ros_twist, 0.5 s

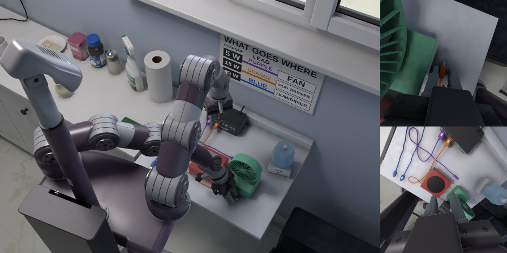R 482 -190 265, 0 -1 -100, 64 -77 1, 30. L 329 -312 17, -1 -41 -91, -100 3 0, 24. Base. Camera -466 -506 1575, 54 24 -80, 38 -92 -2

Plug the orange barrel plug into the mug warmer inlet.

right_twist: {linear: {x: 0.000, y: 0.000, z: 0.000}, angular: {x: 0.00, y: 0.00, z: 0.00}}
right_gripper: {position: 0.030}
left_twist: {linear: {x: 0.001, y: -0.001, z: 0.004}, angular: {x: 0.00, y: 0.00, z: 0.00}}
left_gripper: {position: 0.000}
cmd_vel: {linear: {x: 0.000, y: 0.000}, angular: {z: 0.000}}
